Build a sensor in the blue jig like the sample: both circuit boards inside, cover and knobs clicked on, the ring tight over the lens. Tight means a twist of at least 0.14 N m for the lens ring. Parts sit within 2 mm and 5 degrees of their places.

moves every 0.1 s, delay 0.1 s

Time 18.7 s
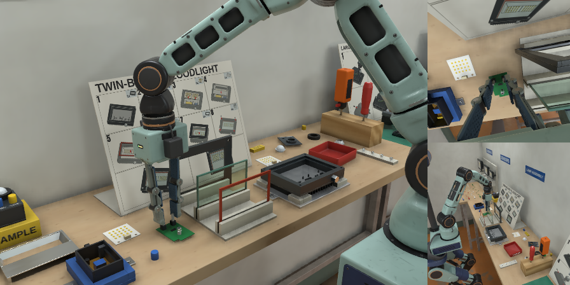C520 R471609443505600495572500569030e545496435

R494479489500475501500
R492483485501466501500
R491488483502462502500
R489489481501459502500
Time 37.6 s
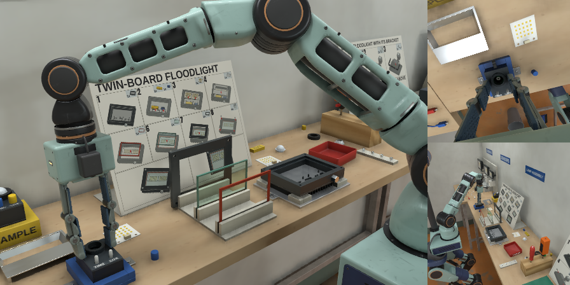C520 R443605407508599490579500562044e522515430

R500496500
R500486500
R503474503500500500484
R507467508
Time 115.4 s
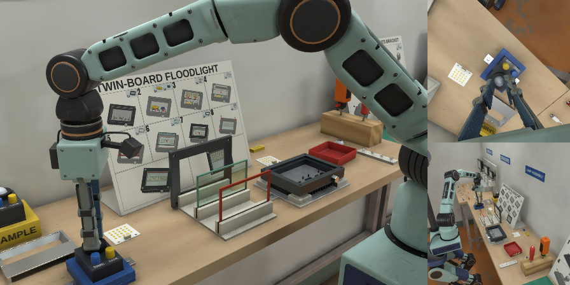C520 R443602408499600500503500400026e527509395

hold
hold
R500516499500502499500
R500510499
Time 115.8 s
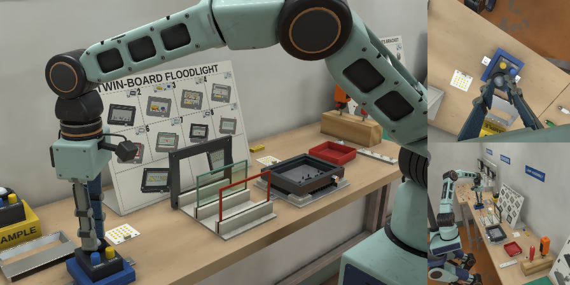C520 R443602408499600500491500400026e526510391

R500502499
R500493499
R500484498500501500540e504497495
R502475497500501501540e507495493
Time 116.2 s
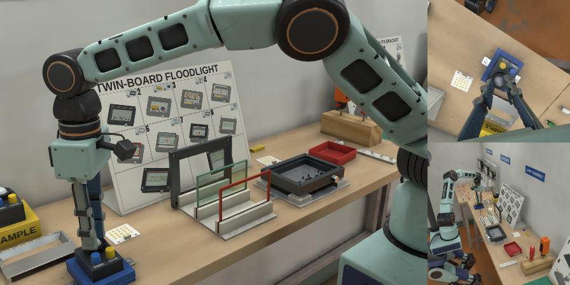C520 R443600408500600500490500401026e527510390

R504473494500500500540e509494493
R507470492500500500531e510493493
R508469491e510493492
R507474493e508495493
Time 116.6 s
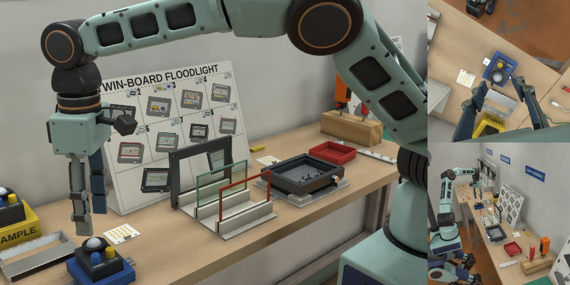C520 R445589405500600500489500401066e531508388

R504483495e504497495
R502492497
hold
hold
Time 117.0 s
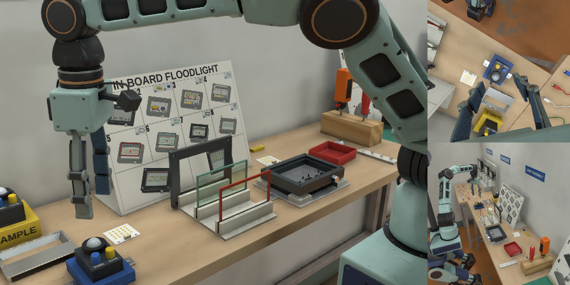C520 R447581403500600500489500401070e533506386

hold
hold
hold
hold
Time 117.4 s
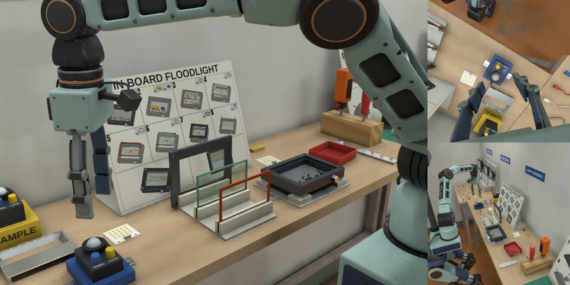C520 R447581403500600500489500401070e533506386

hold
hold
hold
hold
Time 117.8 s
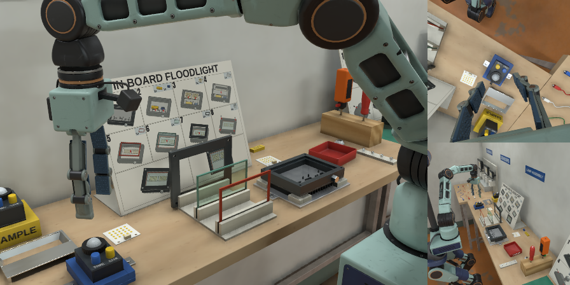C520 R447581403500600500489500401070e533506386

done
